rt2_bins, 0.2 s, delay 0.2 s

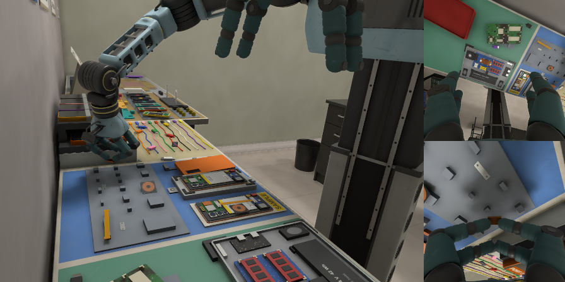R 384 -472 44, -22 -13 -97, 51 -86 0, 9, tips 19 -12 109, 19 13 109, -19 8 106, -19 -7 106. L 449 22 350, 0 0 -100, 0 -100 0, 112, tips 19 66 131, 19 -66 131, -19 -66 131, -19 66 131. Base. Camera 726 201 356, -68 -66 -32, -71 70 7

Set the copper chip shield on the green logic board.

0 123 137 128 127 127 98 255 128 128 128 128 128 128 128 128 128 128 128 128 128 128 128 128 128 128 0 128 128 128 128 128 128 128 128 128 128 128 128 128 128 128
